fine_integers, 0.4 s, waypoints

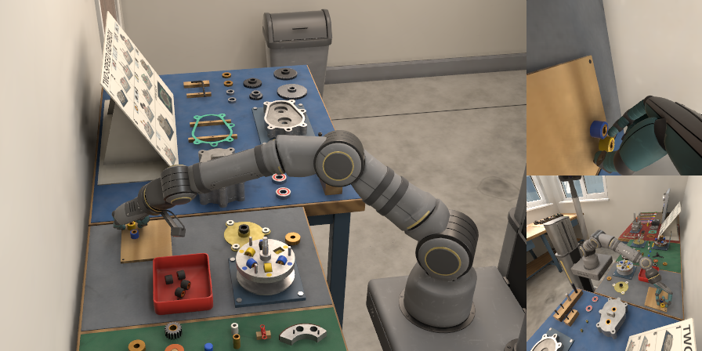R 656 -259 18, 1 -58 -82, 100 2 0, 14, tips 13 21 104, 13 58 106, 5 37 62. Base. Camera 547 993 979, -12 -82 -56, -99 15 -1
65615,-25910,1795,18468,18884,-5895,1386,1293,2084,10445,1266,5796,10583,524,3664,6192,0,0,0

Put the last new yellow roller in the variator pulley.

65622,-25921,1807,18600,18824,-5816,0,1300,2634,10447,1408,4640,10515,506,3686,6169,-11,7,-1
